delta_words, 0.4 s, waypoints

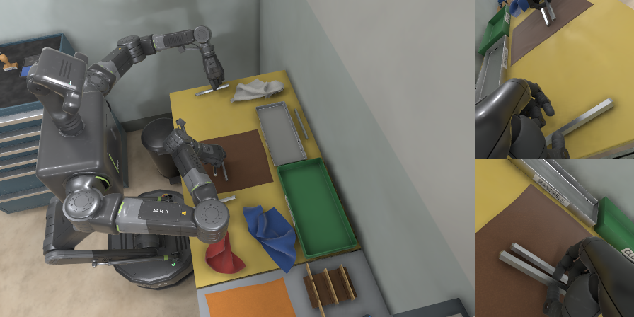R -148 1013 595, 0 100 0, 98 0 20, 1, tips 18 34 106, 18 56 108, 7 45 63, -10 43 56, -22 42 51. L -171 1010 989, 0 100 0, -34 0 94, 13, tips 17 -27 107, 17 -67 108, 6 -43 74, -10 -40 66, -21 -39 59. Base. Camera 1037, -5 86 52, 100 6 0

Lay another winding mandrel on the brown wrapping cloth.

R down 6 tipaway 0 close 1t501505498i501495497m500500500r500500500l500500500 L left 1 down 11 away 3 cw 1 open 1t500500500i500500500m500500500r500500500l500500500 B500500500
